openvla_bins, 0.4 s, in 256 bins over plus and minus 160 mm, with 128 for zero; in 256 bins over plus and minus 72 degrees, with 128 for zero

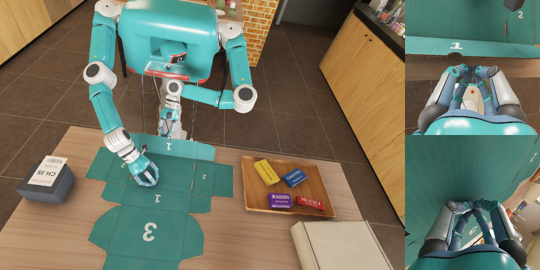R -192 181 839, 47 77 43, 52 15 -84, 1, tips 0 -6 121, 9 0 122, 0 8 122, -9 0 122. L -169 0 966, -27 94 22, -62 1 -79, 5, tips 0 10 123, 9 0 123, 0 -9 123, -9 0 123. Base. Camera 1636, 13 -65 -75

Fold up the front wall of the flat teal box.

127 132 133 128 128 128 0 128 133 125 121 128 124 128 122 124 134 128 124 127 136 125 128 128 128 8 128 128 128 128 128 128 128 128 128 128 128 128 128 128 128
